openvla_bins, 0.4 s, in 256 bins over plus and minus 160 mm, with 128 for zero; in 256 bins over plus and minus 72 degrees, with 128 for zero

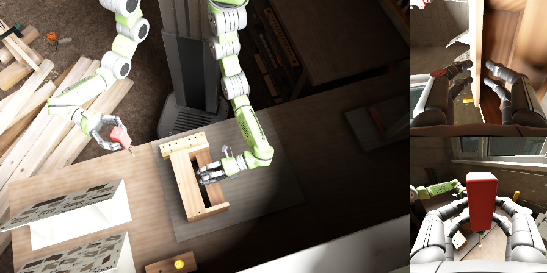R -302 4 1148, 89 45 -4, -44 83 -34, 35, tips 18 -22 144, 18 29 147, -18 29 147, -18 -21 144. L -11 162 1267, -92 37 14, 26 30 92, 23, tips 18 20 146, 18 -19 146, -18 -19 146, -18 19 146. Base. Camera 2208, -2 -38 -92

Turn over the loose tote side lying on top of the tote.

94 135 114 128 131 135 40 128 128 128 128 128 128 128 128 128 128 128 128 128 128 129 128 127 128 56 128 128 128 128 128 128 128 128 128 128 128 128 128 128 128
